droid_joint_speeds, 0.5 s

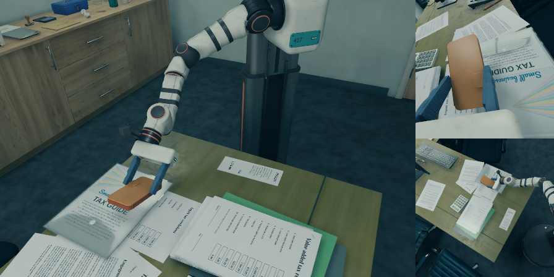R joints -23 64 63 -18 -11 -77, 396 -663 89, 65 -57 -50, -67 -74 -3, 74. Torso joints 738. Camera 1079 -626 683, -79 22 -58, 28 96 -3

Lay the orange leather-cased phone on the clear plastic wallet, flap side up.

[0.10, 0.02, 0.01, 1.40, -0.48, -1.13, 0.37, 0.000]
